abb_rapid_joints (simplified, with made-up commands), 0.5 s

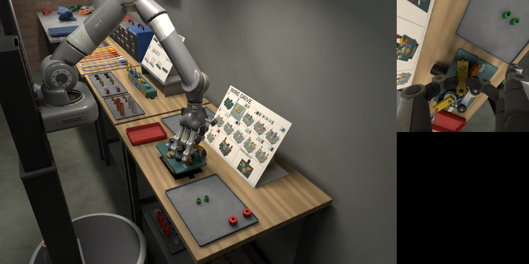R joints 0 44 -39 111 28 48 79, 493 -260 134, -1 0 -100, -91 -42 1, 14, tips 0 -21 158, 30 103 173, 0 16 160, -30 100 174. Torso joints 867. Base. Camera -6 -1231 863, 40 75 -52, 89 -47 1
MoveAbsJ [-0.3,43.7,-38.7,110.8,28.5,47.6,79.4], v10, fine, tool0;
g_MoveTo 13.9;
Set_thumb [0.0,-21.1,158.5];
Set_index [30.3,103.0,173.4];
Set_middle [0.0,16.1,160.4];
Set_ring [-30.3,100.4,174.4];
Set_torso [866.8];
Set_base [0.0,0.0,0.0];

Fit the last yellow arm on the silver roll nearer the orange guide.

MoveAbsJ [-0.1,44.0,-38.4,110.8,28.9,47.1,79.3], v10, fine, tool0;
g_MoveTo 0.0;
Set_thumb [0.0,-11.0,152.9];
Set_index [30.3,107.8,170.1];
Set_middle [0.0,0.5,152.1];
Set_ring [-30.3,100.0,174.6];
Set_base [0.0,-0.1,0.0];
